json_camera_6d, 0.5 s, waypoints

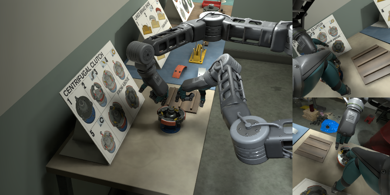R 24 -3 1265, -27 53 80, 86 51 -6, 57, tips 15 -3 125, 15 95 126, 6 44 74, -10 40 66. L 168 17 1286, -8 78 63, 97 20 -12, 56, tips 15 2 124, 15 -95 126, 6 -43 74, -10 -40 66. Base. Camera 802, 1 -84 -55
{"right": {"position": [0.024, -0.003, 1.265], "rotation": [0.441, -0.672, 0.595, 0.856, 0.514, -0.055], "gripper": 0.057, "thumb": [0.015, -0.003, 0.125], "index": [0.015, 0.095, 0.126], "middle": [0.006, 0.044, 0.074], "ring": [-0.010, 0.040, 0.066]}, "left": {"position": [0.168, 0.017, 1.286], "rotation": [0.217, -0.598, 0.771, 0.973, 0.198, -0.120], "gripper": 0.056, "thumb": [0.015, 0.002, 0.124], "index": [0.015, -0.095, 0.126], "middle": [0.006, -0.043, 0.074], "ring": [-0.010, -0.040, 0.066]}, "base": [0.000, 0.000, 0.000]}

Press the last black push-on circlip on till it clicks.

{"right": {"position": [0.038, -0.004, 1.285], "rotation": [0.674, -0.485, 0.557, 0.737, 0.503, -0.452], "gripper": 0.048, "thumb": [0.015, 0.005, 0.126], "index": [0.015, 0.086, 0.127], "middle": [0.006, 0.044, 0.072], "ring": [-0.010, 0.040, 0.064]}, "left": {"position": [0.168, 0.017, 1.286], "rotation": [0.217, -0.598, 0.772, 0.973, 0.200, -0.118], "gripper": 0.056, "thumb": [0.015, 0.002, 0.124], "index": [0.015, -0.095, 0.126], "middle": [0.006, -0.044, 0.074], "ring": [-0.010, -0.040, 0.065]}, "base": [0.000, 0.000, 0.000]}
